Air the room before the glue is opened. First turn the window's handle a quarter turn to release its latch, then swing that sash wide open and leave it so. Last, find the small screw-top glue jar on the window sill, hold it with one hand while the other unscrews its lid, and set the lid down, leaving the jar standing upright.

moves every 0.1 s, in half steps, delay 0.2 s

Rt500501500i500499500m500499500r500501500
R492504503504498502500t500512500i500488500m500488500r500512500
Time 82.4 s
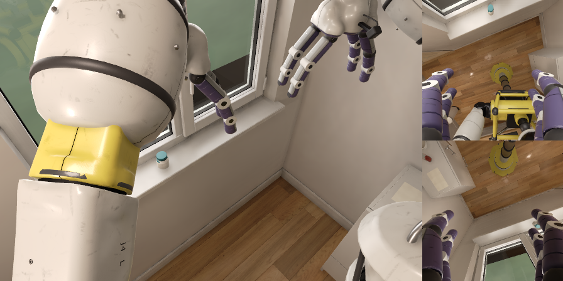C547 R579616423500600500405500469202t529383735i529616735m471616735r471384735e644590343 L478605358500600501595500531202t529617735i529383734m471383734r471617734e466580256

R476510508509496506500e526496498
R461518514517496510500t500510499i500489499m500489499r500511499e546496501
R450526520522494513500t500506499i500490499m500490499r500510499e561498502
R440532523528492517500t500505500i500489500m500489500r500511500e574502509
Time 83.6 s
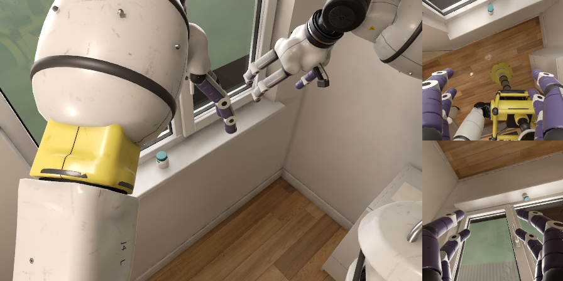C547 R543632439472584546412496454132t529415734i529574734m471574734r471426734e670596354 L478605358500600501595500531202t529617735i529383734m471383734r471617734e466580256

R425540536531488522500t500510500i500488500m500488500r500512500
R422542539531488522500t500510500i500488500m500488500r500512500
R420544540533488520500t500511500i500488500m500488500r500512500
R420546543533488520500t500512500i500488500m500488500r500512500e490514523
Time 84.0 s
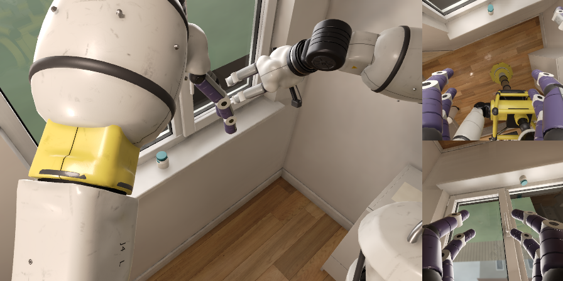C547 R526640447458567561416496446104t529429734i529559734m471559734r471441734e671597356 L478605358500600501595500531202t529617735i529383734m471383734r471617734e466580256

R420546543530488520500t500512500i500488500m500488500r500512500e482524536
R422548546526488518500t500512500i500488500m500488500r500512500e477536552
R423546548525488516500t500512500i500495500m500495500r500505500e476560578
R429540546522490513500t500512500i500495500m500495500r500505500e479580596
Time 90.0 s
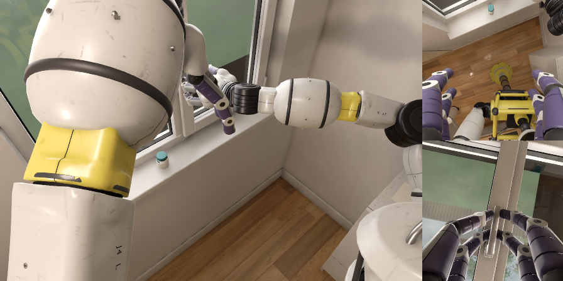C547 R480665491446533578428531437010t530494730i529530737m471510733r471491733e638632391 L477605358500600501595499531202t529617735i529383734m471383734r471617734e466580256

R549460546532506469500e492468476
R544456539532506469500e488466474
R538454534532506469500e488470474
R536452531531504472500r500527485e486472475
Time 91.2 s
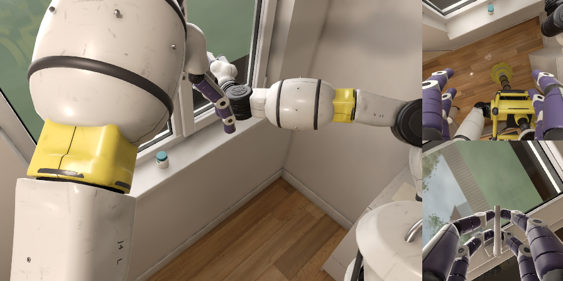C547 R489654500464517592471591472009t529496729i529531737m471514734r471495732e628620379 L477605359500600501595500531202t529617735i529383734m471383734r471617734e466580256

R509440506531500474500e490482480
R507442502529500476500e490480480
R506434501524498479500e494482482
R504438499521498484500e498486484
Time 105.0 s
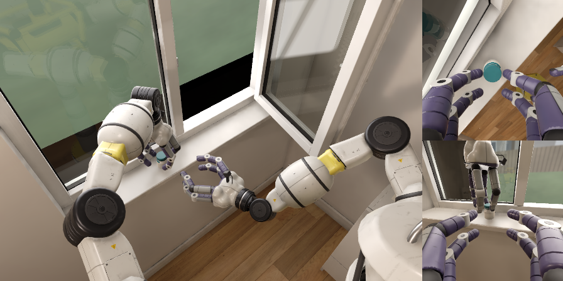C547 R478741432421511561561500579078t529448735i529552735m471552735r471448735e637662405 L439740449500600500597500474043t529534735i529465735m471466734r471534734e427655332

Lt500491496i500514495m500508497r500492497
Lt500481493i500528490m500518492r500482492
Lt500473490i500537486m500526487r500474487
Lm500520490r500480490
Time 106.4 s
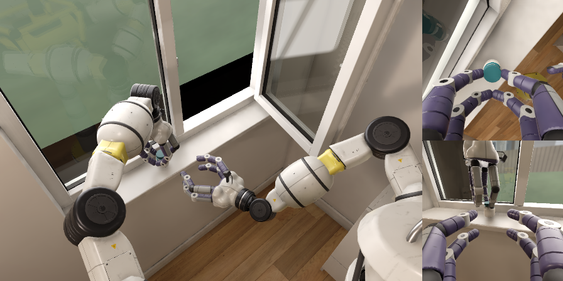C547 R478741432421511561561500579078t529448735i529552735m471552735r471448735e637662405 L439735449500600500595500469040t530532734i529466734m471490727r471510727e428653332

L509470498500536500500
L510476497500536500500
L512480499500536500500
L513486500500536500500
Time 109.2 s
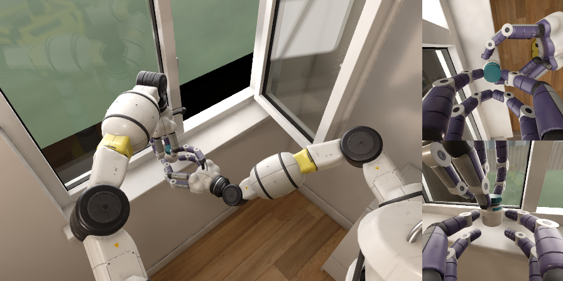C547 R455744451422512561562500579065t529455734i529546734m471546734r471454734e620671404 L446724449499600500546500411040t530532734i529466734m471490727r471510727e431651333

hold
Rt500505500m500495500
Rt500504500i500496500m500495500r500504500
Rt500504500i500496500m500495500r500504500
Rt500499500i500495500m500495500r500504500
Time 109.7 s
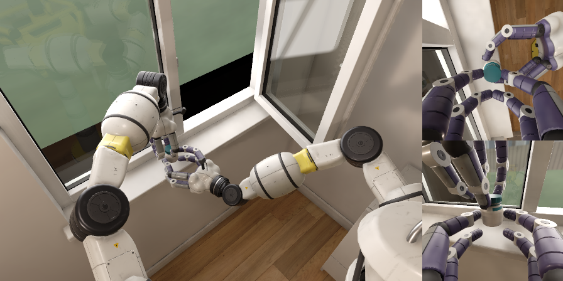C547 R455745451422512561562500579055t529460734i529541734m471540734r471459734e620671404 L446724449500600500546500411040t530531734i529466734m471490727r471510727e431651333

Ri500501500m500495500r500504500
Rm500495500r500504500
Rm500495500r500504500
Rm500495500r500504500
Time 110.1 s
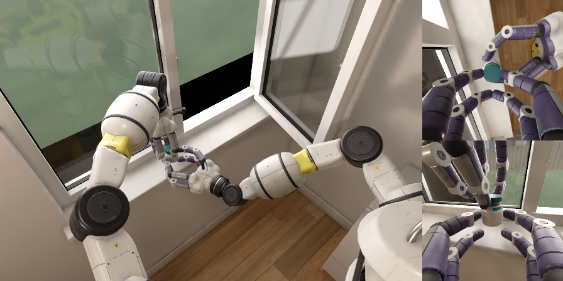C547 R455745451422512561562500579055t529459735i529540735m471534734r471464734e620671404 L446724449500600500546500411040t530531734i529466734m471490727r471510727e431651332

Rm500495500r500504500
Rm500495500r500504500
Rm500495500r500504500
Rm500495500r500504500
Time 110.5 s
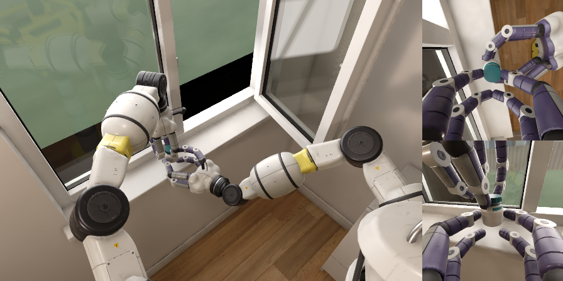C547 R455745451422512561562500579056t529460735i529541735m471528734r471469734e620671404 L446724449500600500546500411040t530531734i529466734m471490727r471510727e431651333

Rm500495500r500504500
Rm500495500r500504500
Rm500495500r500504500
Rm500495500r500504500
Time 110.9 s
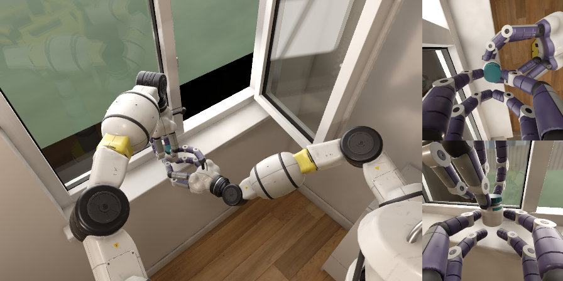C547 R455745451422512561562500579055t529460734i529541735m471522734r471474734e620671404 L446724449500600500546500411040t530531734i529466734m471490727r471510727e431651333

Rm500495500r500504500
Rm500495500r500504500
Rm500495500r500504500
Rm500495500r500504500
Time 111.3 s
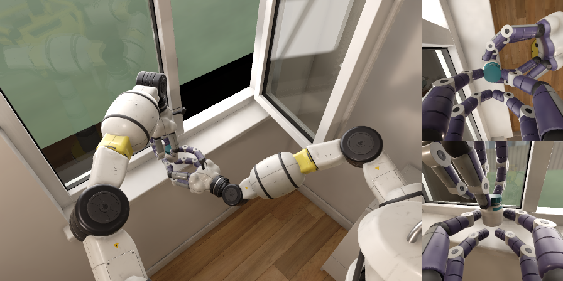C547 R455745451422512561562500579055t529460734i529541735m471516734r471479734e620671404 L446724449500600500546500411040t530531734i529466734m471490727r471510727e431651333

Rm500495500r500504500
Rr500504500
Rr500504500
Rr500504500
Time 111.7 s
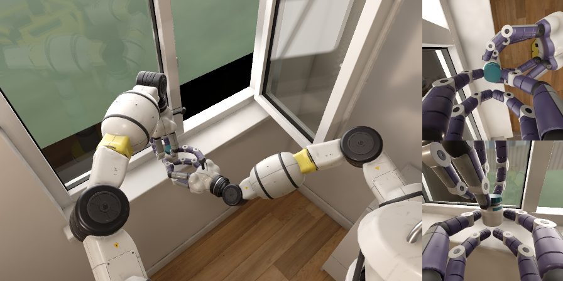C547 R455745451422512561562500579055t529460734i529541735m471510735r471483734e620671404 L446724449500600500546500411040t530531734i529466734m471490727r471510727e431651333

Rr500504500
Rr500505500
Rt500504499i500494499m500494498r500505498
Rt500513497i500481495m500481491r500518492
Rt500499500i500500501m500499499r500504499
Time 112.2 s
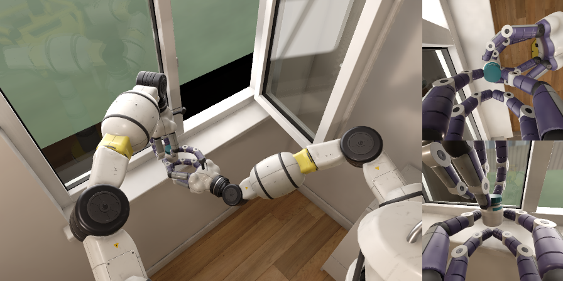C547 R455745451422512561562500579054t529460734i529540734m471510735r471488735e620671404 L446724449500600500546500411040t530531734i529466734m471490727r471510727e431651333

Rt500507498i500488497m500487494r500513495
Rt500517495i500475492m500475487r500526488
Rt500525492i500465487m500465481r500534481
hold
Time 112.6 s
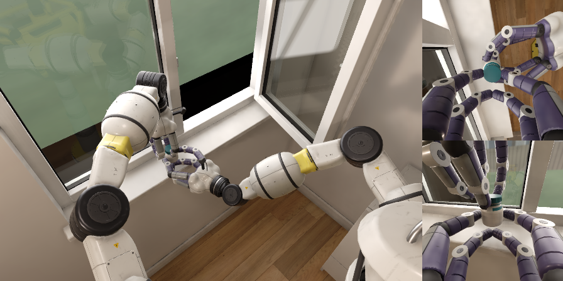C547 R455745451422512561562500579049t529462734i529537734m471509734r471490734e620671404 L446724449500600500546500411040t530532734i529466734m471490727r471510727e431651333

Rm500465482r500534482
Rm500465481
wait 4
R502500499
hold
hold
hold
L502498499500488500500
L504498495500476500500
L505498494500470500500
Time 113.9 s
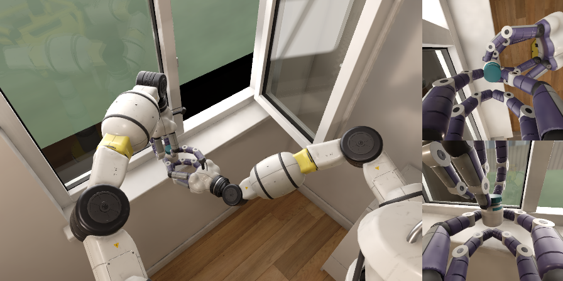C547 R455745451422512561562500579049t529463734i529537734m471509734r471490734e620670404 L446724449500600500548500413040t530532734i529466734m471490727r471510727e431651333

R502500499 L502498493502468499500
Ri500464487 L504498495502466499500
L505500494500466500500
R501500502500502500500 L505500494500466500500
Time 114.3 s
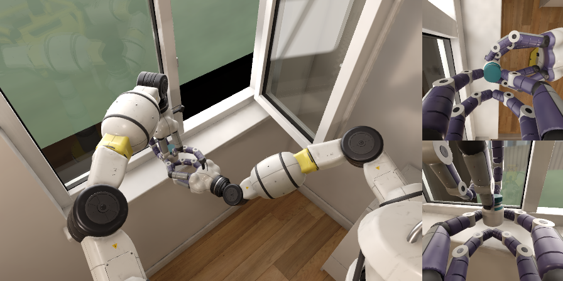C547 R455745450421512560561500579048t529465733i529538735m471509734r471490734e620671404 L447724448500600500567500426040t529532734i529466734m471490727r471510727e430650331

L505498494500468500500
L502498496500478500500
Le504494499
Rt501519494i500463485
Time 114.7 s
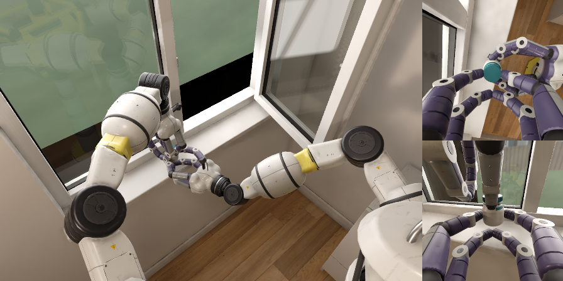C547 R455745450421512560560499580047t529466733i529538735m471509734r471490734e621671404 L448724447499600500580501440040t528532734i529466734m471490727r471510727e430648330

R500500500
L500498500502494499500
R497500502 L503498498500480500500
R494500505 L506498495500466500500
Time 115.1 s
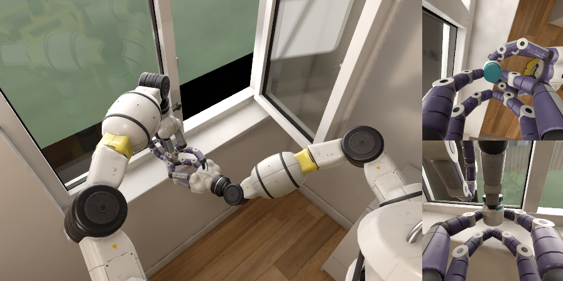C547 R455745450421512560560499580047t530466733i529538735m471509734r471490734e621671404 L449724447499600500581501441039t528531734i529466734m471490727r471510727e430648330

L509500496500460500500
L509498496500458497500
R498500501 L512498496500458497500
L510498497500462500500e509486498
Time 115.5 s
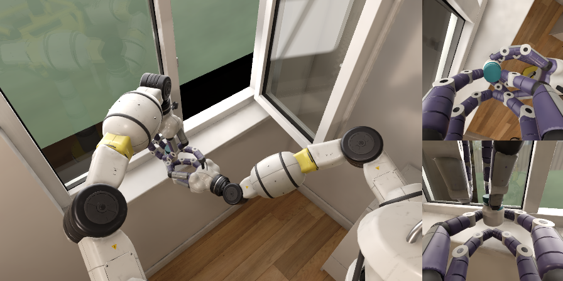C547 R454745451421511560560500580047t530466732i529539735m471509734r471490734e620671404 L450724446499600500593501464039t528531734i529466734m471490727r471510727e430646330

L506500498500474500500e509486498
L504498499
hold
Lt502475491i499539485
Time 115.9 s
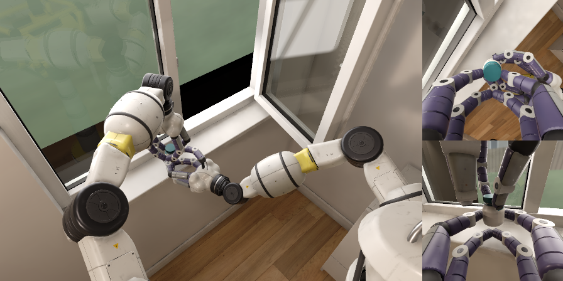C547 R454745451420511559560500580047t530466732i529539735m471509734r471490734e621671404 L451724445499600500598501480039t528531734i529466734m471490727r471510727e432644329

L501498502500494500500i499539485
L504498499500482500500i498539485
L507498500502470499500i498539485
L507498500502464499500i498539485
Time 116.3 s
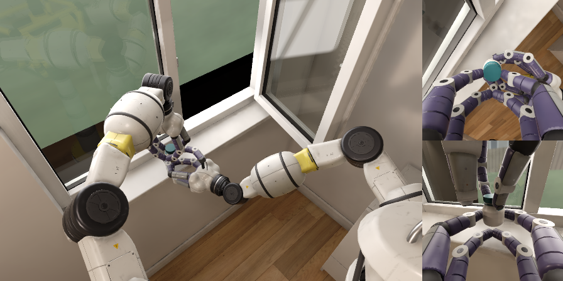C547 R454745451420512559560500580047t530466732i529539735m471509734r471490734e621671404 L452724445499600500599501483039t528531735i529466734m471490727r471510727e432644329

Rt500518495i501462485 L507498500500466500500i498539485
L506498501500478500500i498538485
Li498538485
Li498538485
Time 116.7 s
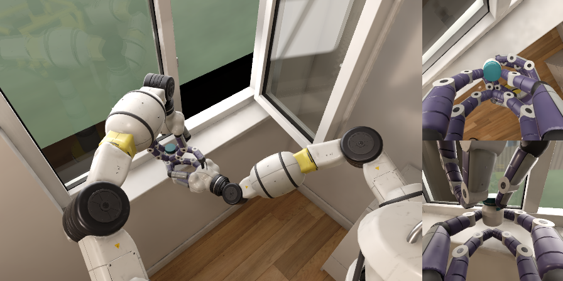C547 R454745452421512560561500579047t530464733i529537734m471509734r471490734e620671404 L453724445499600500600501505039t529531735i529466734m471490727r471510727e433643329

Li498539485
L501500502500496500500i498539485
R505500496t499521493i501465486 L507500502500476500500i498539485
R507500492i501465486 L512498503500454500500i498538485
